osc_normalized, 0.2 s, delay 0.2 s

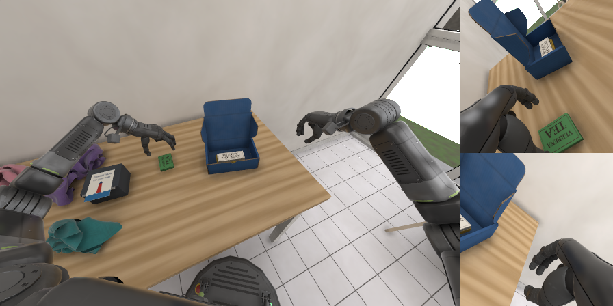R 575 -186 964, 16 9 -98, 83 52 18, 24, tips 15 28 125, 24 67 126, 6 66 126, -10 40 66, -22 39 60. L 486 376 888, 0 0 -100, -54 84 0, 82, tips 15 2 125, 24 -95 126, 7 -95 125, -10 -40 66, -21 -39 60. Base. Head 10 45. Camera 102 15 1357, 66 12 -75, 17 -99 -1

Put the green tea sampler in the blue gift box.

[0.003, 0.000, -0.002, 0.000, 0.000, 0.000, 0.50, 0.000, 0.000, 0.000, 0.000, 0.000, 0.000, 0.000, 0.000, 0.000, 0.000, 0.000, 0.000, 0.000, 0.000, 0.000, 0.017, 0.024, -0.162, 0.000, 0.000, 0.000, -0.72, 0.000, 0.000, 0.000, 0.000, 0.000, 0.000, 0.000, 0.000, 0.000, 0.000, 0.000, 0.000, 0.000, 0.000, 0.000, 0.000, 0.000, 0.000, 0.000, 0.000]
